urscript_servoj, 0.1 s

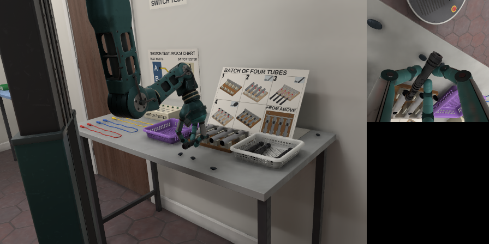R joints -45 -3 107 -28 -105 -85, 297 193 71, -8 22 -97, -55 80 23, 22, tips 0 -22 153, 16 9 151, -16 9 151. Torso joints 788. Base. Camera 90 -818 458, 17 94 -29, 98 -20 -8
servoj([-0.7922, -0.0500, 1.8715, -0.4891, -1.8370, -1.4858])
rq_move(216)
set_thumb([0.000, -0.022, 0.153])
set_index([0.016, 0.009, 0.151])
set_middle([-0.016, 0.009, 0.151])
set_torso([0.788])
set_base([0.000, 0.000, 0.0000])

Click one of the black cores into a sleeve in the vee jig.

servoj([-0.7951, -0.0470, 1.8588, -0.4888, -1.8312, -1.4785])
rq_move(242)
set_thumb([0.000, -0.018, 0.151])
set_index([0.013, 0.007, 0.150])
set_middle([-0.013, 0.007, 0.150])
set_base([0.000, 0.000, 0.0001])
